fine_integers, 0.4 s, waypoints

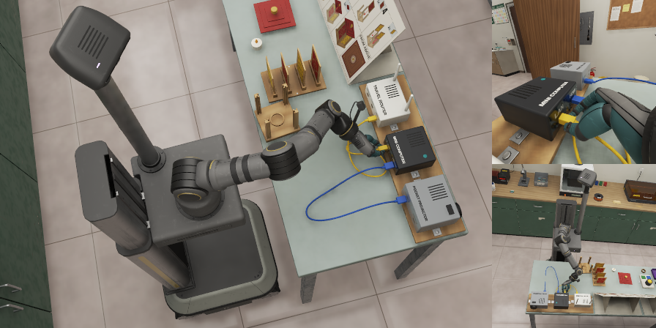R 640 24 41, 72 -2 -70, 1 -100 3, 2, tips 11 30 103, 13 51 105, 6 38 53. Base. Camera 193 -569 1705, 1 37 -93, 97 -24 -8
64031,2375,4124,28687,281,12154,156,1064,3045,10350,1290,5143,10528,557,3778,5306,0,0,0

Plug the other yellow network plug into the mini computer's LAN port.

63836,2414,4014,28577,541,12145,0,1319,3719,10122,1444,4328,10277,546,3679,5438,-3,10,-1
